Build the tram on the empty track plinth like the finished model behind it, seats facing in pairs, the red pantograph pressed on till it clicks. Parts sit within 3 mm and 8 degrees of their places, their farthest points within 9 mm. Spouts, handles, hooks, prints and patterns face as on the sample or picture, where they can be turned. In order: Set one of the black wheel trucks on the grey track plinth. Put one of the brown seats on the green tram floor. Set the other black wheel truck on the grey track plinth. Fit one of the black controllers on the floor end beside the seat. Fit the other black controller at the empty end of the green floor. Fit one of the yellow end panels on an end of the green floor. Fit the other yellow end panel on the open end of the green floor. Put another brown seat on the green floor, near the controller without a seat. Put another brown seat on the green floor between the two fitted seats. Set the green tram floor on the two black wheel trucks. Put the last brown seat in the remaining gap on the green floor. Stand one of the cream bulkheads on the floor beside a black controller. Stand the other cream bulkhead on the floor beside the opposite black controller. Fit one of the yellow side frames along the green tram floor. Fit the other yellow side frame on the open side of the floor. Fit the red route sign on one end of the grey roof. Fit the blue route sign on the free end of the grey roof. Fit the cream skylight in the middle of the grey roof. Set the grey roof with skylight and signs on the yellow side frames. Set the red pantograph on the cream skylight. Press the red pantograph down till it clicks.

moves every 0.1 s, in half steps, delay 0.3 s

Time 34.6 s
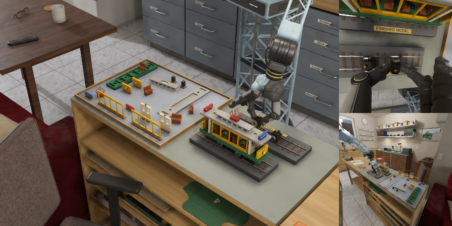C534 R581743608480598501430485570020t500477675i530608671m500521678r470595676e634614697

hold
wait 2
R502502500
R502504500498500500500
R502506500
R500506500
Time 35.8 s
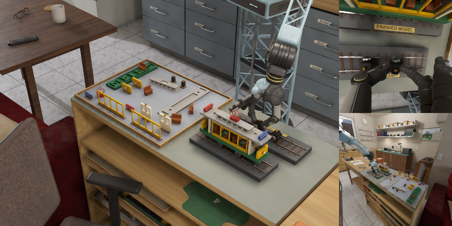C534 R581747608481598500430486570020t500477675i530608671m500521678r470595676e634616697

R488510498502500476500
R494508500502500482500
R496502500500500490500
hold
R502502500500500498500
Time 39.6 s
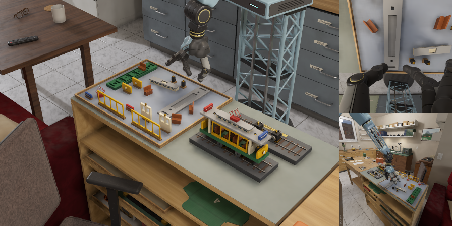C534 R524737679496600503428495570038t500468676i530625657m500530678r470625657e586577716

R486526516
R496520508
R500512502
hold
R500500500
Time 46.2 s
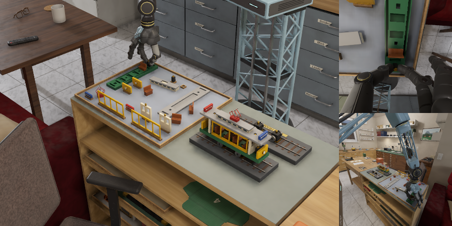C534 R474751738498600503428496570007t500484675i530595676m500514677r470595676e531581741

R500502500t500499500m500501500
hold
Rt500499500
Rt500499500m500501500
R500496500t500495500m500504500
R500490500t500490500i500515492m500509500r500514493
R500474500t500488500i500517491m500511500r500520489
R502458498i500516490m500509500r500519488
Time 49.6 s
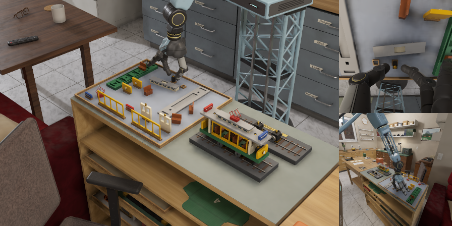C534 R502751704496600503429495570027t500474676i530621661m500524678r470622659e558581722

R500500502t500504500m500495500
Rt500504500m500495500
Rt500504500m500495500
Rt500501500m500499500
R500500500t500504499i500503497m500492497r500501499
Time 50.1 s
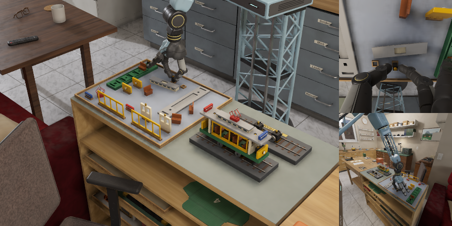C534 R502752704496600503429495570014t500479676i530621661m500516678r470622659e557582721

Rt500509496i500499501m500484493r500498502
Rt500514494i500495504m500479490r500494505
Ri500493505r500492506
Rt500514495i500492506m500479491r500492506
Ri500492505r500494504
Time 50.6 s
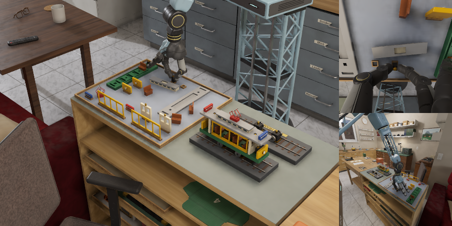C534 R502752704496600503429495570008t500481676i530620662m500513678r470621661e557582721

R500496500i500492505
R500480500
R494460500i500493504m500479490r500503498
R464448498500500504500
R428450493500500506500i500494503r500504498
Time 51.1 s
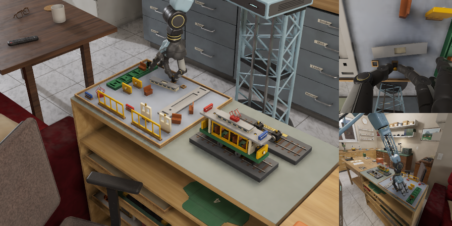C534 R502752704496600503429495570007t500483675i530608670m500513678r470606672e557582721

R402466491500500510500
R390480491500500512500i500496502
R386488493500500514500i500496501r500499500
R384488491498500516500
R384490491498498516500i500498501r500496502
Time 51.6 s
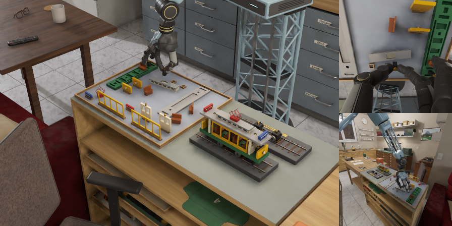C534 R493742704493600503429493570007t500483675i530600674m500513678r470606671e558578724

R386492491498498516500r500495503
R390498491500500516500r500494503
R394504493500500516500
R412516493498500512500
R432528495498500508500r500497501
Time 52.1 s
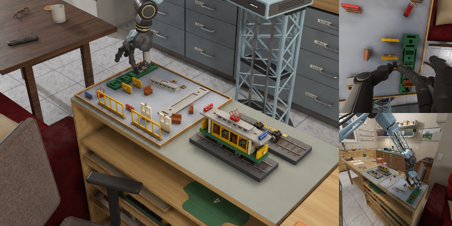C534 R460739702480598502430484569007t500483675i530595676m500513678r470603672e549586722

R462532498
R484530498r500496501
R496520498
R500512500
R500504500
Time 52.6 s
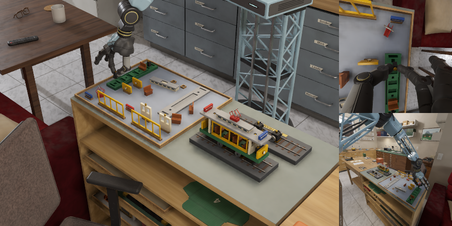C534 R440743700473596503431479569007t500483675i530595676m500513678r470597675e539596719

hold
hold
R500502500
R502508500500500502500
R502510500
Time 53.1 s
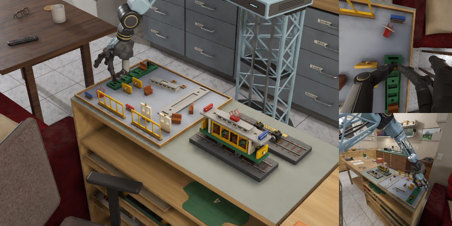C534 R439746700472596502431479570007t500483675i530595676m500513678r470594676e538598719

R502512500500500502500
R500510500500500500500
R504508502500500496500
R500506500500500486500e482512504
R494506500500500474500
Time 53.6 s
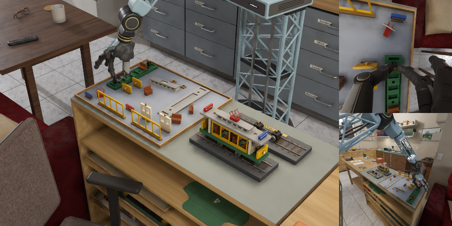C534 R440748700471596502432478570007t500483675i530595676m500513678r470594676e538599718

R488508500502500470500
R488510502500500474500
R490510500500500480500
R492512502500500482500
R494510500500500488500
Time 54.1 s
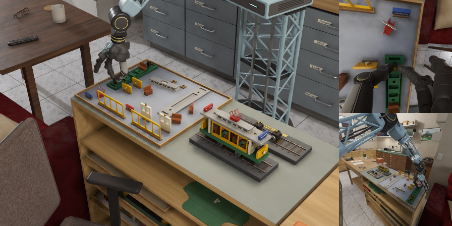C534 R439750700485599503429487570007t500483675i530595676m500513678r470594676e532603720

R496508502500500494500
hold
R500508500
Rt500512495m500481492
Rt500505498m500491497
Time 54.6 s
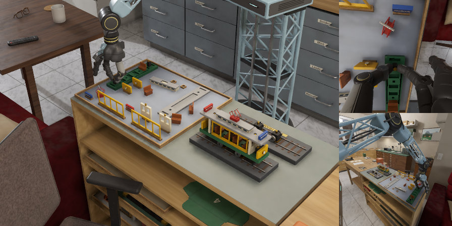C534 R438751700498600503428496570007t500483675i530595676m500513678r470594676e524608723

R500506500t500499500m500499500
Rm500501500
hold
R500504502t500499500m500501500
R500500502t500498500i500502499m500502500r500502499
R500496502t500494500i500507497m500507500r500507497
R500492500t500489500i500517491m500510500r500518490
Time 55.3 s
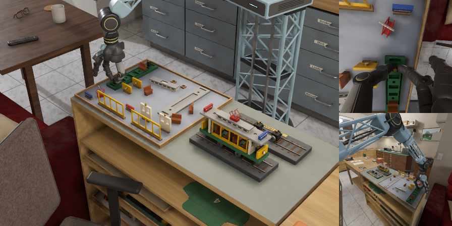C534 R438751700498600503428496570010t500481676i530595676m500515678r470594676e524608723

R500480500t500489500i500517490m500512500r500520488
R500466500t500488500i500514491m500512500r500519488
R502444498t500489500i500511492m500512500r500513491
R506426494t500488500i500509492m500511500r500508494
R522432478t500488500m500511500
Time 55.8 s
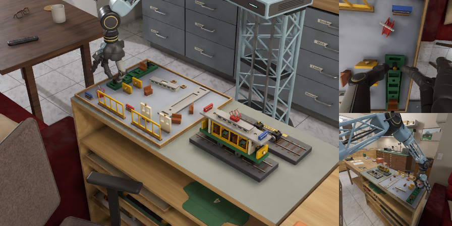C534 R438750700498600503428496570029t500472676i530610669m500524678r470610668e525607723

R542456460t500488500i500505496m500511500r500503497
R553496451498500498500t500488500i500503497m500512500r500502498
R553524451
R540542464t500495500i500505496r500503497
R530542472t500498500i500505496r500503497
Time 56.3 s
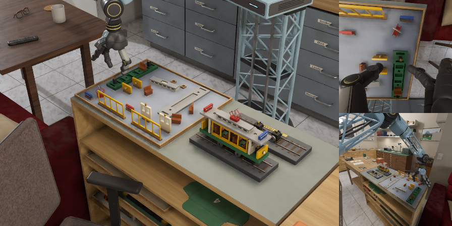C534 R443735695498600503428496570067t500453676i530619662m500544678r470623658e532598724

R518534482
R510524490i500505496
R504516498
R502510500
hold
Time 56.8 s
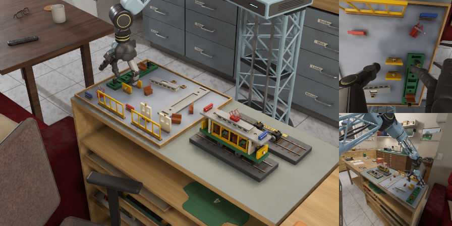C534 R451744687498600502428497570079t500447676i530622660m500550678r470622659e535601719

hold
R500500500
hold
Rt500501500m500499500r500502498
R500506500t500504500m500496500
R500512502500500502500t500505500m500495500
R500520502t500505500m500495500
R500522500t500505500m500495500
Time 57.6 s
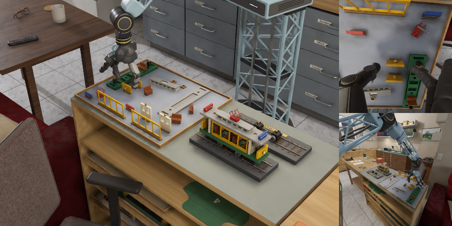C534 R452746686498600502428498570079t500448676i530623659m500550678r470622660e535602718

R500520500t500505500m500495500
R500514500t500505500m500495500
R500508500t500505500m500495500
Rt500505500m500495500
Rt500505500m500495500
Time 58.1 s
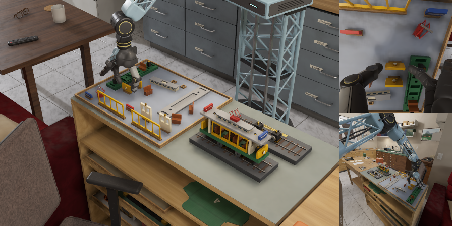C534 R452751686498600502428497570064t500455676i530623659m500542678r470621660e534605717

Rt500505500m500495500
Rt500505500m500495500
Rt500504499i500501499m500493498
Rt500509498i500498502m500485496r500499501
Rt500514496i500494505m500477493r500495504
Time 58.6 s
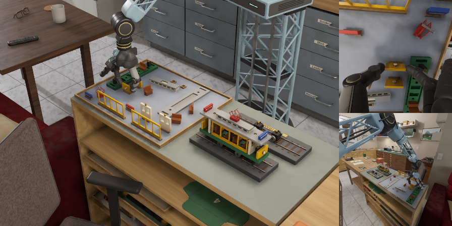C534 R452751686498600502428497570053t500460676i530623659m500537678r470621660e534605717

Rt500515496i500491507r500492506
Rt500516496i500491507m500477494r500492506
Ri500494504r500492506
R500486502r500492505
R500468502
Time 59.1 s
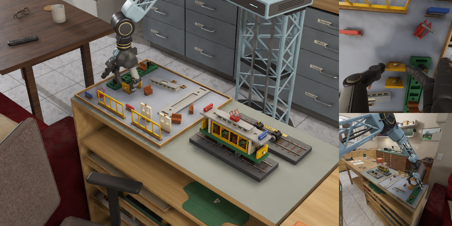C534 R452751686498600502428497570050t500462676i530613667m500535678r470615665e534605717

R484448508500500502500i500495503r500497502
R462440520502500504500i500494504r500495503
R436448529506500506500
R426468537508500506500i500497502r500497501
R432498533506500506500i500499500r500498501
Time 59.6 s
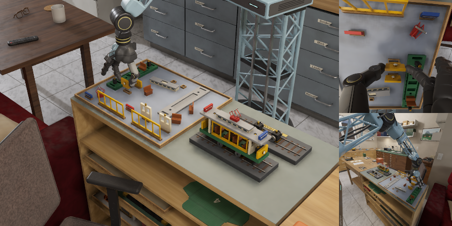C534 R450744688496600502428496570050t500462676i530607671m500535678r470606671e535602718

R452524525504500504500i500501499r500497501
R474534514502500504500i500499500r500496502
R488530506i500497501
R496518502i500496502r500497501
R500512502i500496502
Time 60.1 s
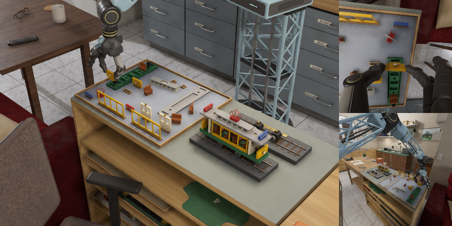C534 R435742695492599507429490569050t500462676i530603673m500535678r470600674e530604721

Ri500496502r500498501
hold
hold
hold
Ri500498500r500499500
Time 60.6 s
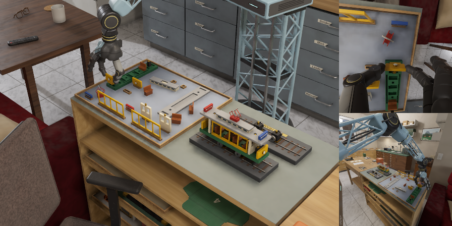C534 R434746696491599507429489569050t500462676i530598675m500535678r470596676e528608720

R502502502
R504504504
R506506504
R504506504
R504506502
R502506502
R502506500
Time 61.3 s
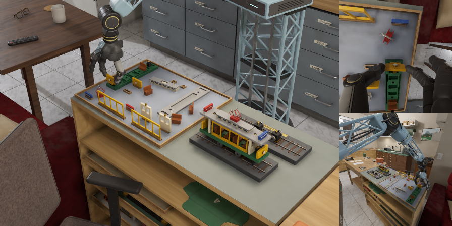C534 R435746696491599507429489569050t500462676i530595676m500535678r470594676e528607720

R504508500500500498500
R504510500498500496500
R498510502494500494500
R496510504492500492500
R494512504492500492500
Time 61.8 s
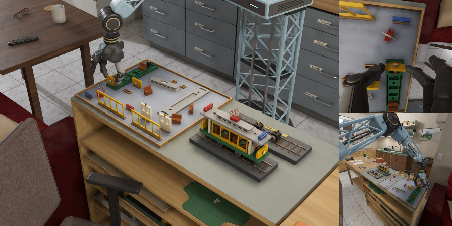C534 R436748696492599507429490569050t500462676i530595676m500535678r470594676e528608720

R496512502494500494500
R498508502496500496500
hold
hold
hold
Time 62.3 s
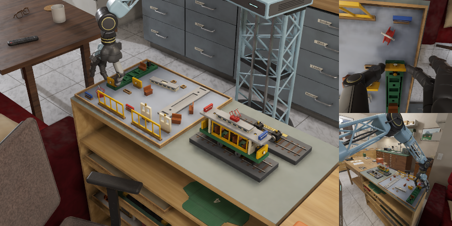C534 R435750697497600501428497570050t500462675i530595676m500535678r470594676e522609724

Rt500507499m500488498
R500502502t500499500m500499500
Rm500501500
hold
R500502500t500500499m500501500
R500500500t500499500i500502499m500501500r500502499
R500496500t500495500i500504498m500505500r500504498
R500488500t500490500i500516492m500510500r500515492
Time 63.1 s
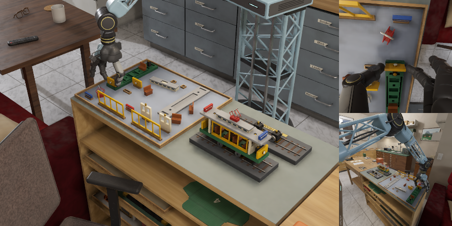C534 R435751697498600501428498570054t500460675i530595676m500537678r470594676e522609725

R500470500t500489500i500520489m500511500r500517491
R506452500t500491500i500516490m500509500r500516490
R530442500i500514490r500515489
R558442501i500510492r500512491
R586472503502500500500
R596504503i500502498r500503497e560460485
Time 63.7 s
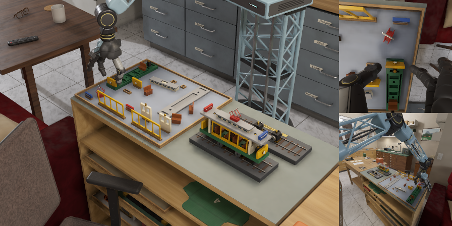C534 R435745697498600501428498570075t500450675i530614666m500548678r470612667e523605726

R590524503i500504496r500501499
R574524503i500504496r500503497
R550520503502500500500i500504496
R530518502i500504496
R514516500i500503497
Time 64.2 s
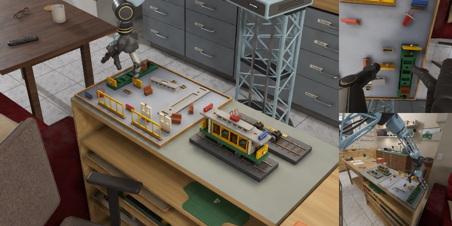C534 R455741697497600501428498570080t500447675i530622660m500550678r470622660e537593724

R506512500
hold
Ri500503497
hold
hold
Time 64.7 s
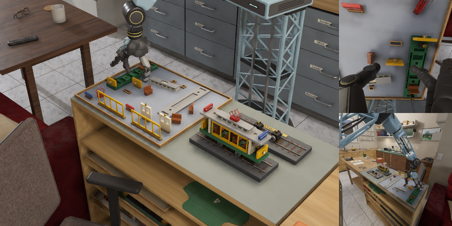C534 R462745697497600502428497570080t500447675i530621660m500550678r470622659e540592722

R500508500t500502500i500505496m500498500r500503497
R500518500t500505500m500495500
R500526500500500498500
R498524500t500505500m500495500r500503497
R500520500t500505500m500495500
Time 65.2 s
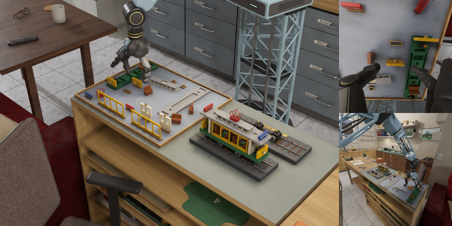C534 R463746697497600502428497570078t500448675i530622659m500550678r470622660e539593722

R500514500t500505500m500495500
Rt500505500m500495500
R500502500t500505500m500495500
Rt500505500m500495500
Rt500505500m500495500
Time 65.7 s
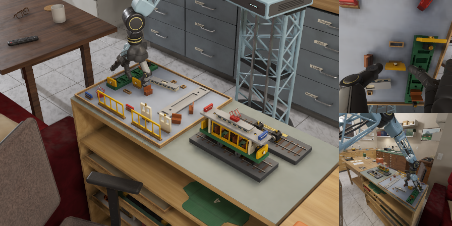C534 R462751697498600502428498569064t500455676i530625657m500542678r470621660e537596721

Rt500505500m500495500
Rt500501500m500499500
Rt500504499i500498501m500492498r500502498
Rt500510498i500495504m500483496r500499501
Rt500515497i500493506m500477494r500495504
Ri500492506r500493505
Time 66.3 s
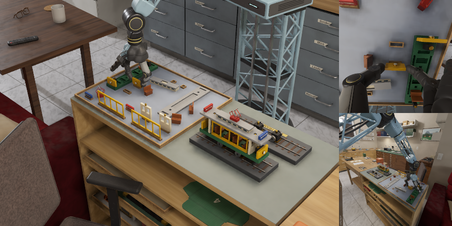C534 R462751697498600502428498570053t500460676i530624657m500537678r470621660e537596721

R500496500t500516497i500492506m500478494r500492506
R500480500i500492506r500492505
R502462504500498500500i500492505r500492505
R508452520500484500500i500492505m500477494r500493504
R514454536500464500500i500492505r500493504
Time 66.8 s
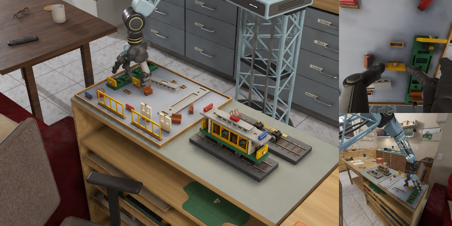C534 R462751697498600502428498570050t500462676i530614666m500535678r470612667e537596721

R512466540500446502500i500492505r500493504
R512478536500436502500i500492504r500494503
R512488530502432500500
R512490530502432500500i500496502r500497501
R510490530500432502500i500497501r500497501
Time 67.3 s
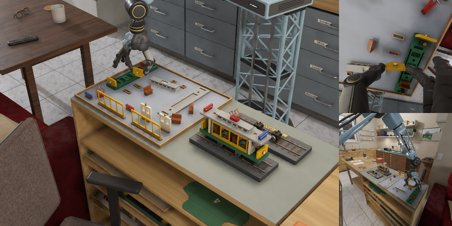C534 R465741704496600501412496547050t500462676i530601673m500535678r470601674e539586729

R512490532500432502500
R510490532500432502500
R512490530500432500500
R510490530500432500500
R510490532500430500500
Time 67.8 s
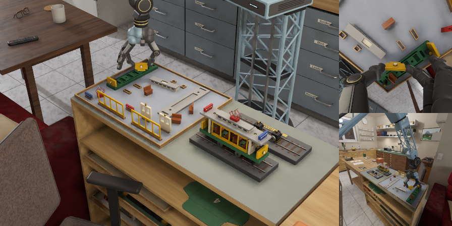C534 R468738711494600499401494488050t500462676i530595676m500535678r470596676e535578741

R510490532498430500500
R512490532498432500500
R510490530498432500500
R510490530498432500500
R510492532498432500500
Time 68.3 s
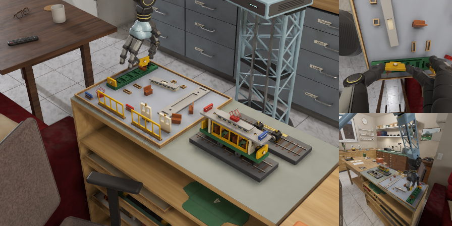C534 R470736719495600496427493432050t500462676i530595676m500535678r470595676e529572756

R510494532498432500500
R510494530498432500500
R510496532498432500500
R510498532498432498500
R512500532498430498500
